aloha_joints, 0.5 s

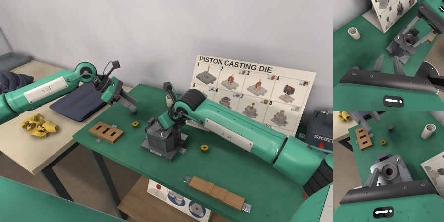R joints 69 27 -76 101 -113 56 8, 620 51 111, 30 60 -74, 89 -45 0, 58. L joints 68 51 -66 97 -82 61 -33, 659 185 150, 23 -64 -73, -94 -34 0, 30. Torso joints 641. Base. Camera 89 -202 622, 73 32 -61, 34 -94 -9
[1.182, 0.886, -1.144, 1.686, -1.423, 1.057, -0.570, 0.27, 1.204, 0.475, -1.321, 1.765, -1.977, 0.969, 0.147, 0.53, 0.641, 0.000, 0.000, 0.000]

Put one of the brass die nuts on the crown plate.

[1.182, 0.886, -1.144, 1.686, -1.423, 1.058, -0.570, 0.27, 1.292, 0.522, -1.312, 1.781, -1.851, 1.174, 0.218, 0.53, 0.641, 0.000, 0.000, 0.000]
